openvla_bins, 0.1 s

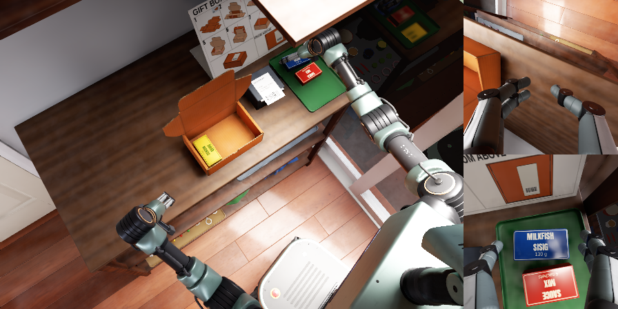R 256 -386 1391, -22 -9 97, 89 -42 16, 123, tips 0 -71 145, 12 70 147, -12 70 147. L -217 167 1123, 10 -3 99, -61 79 8, 32, tips 0 25 145, 12 -24 147, -12 -24 146. Base. Camera 2089, 1 -34 -94

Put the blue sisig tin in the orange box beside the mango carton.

128 131 134 128 128 128 250 128 128 128 128 128 128 128 128 128 128 128 128 128 128 128 64 128 128 128 128 128 128 128 128 128 128 128 128
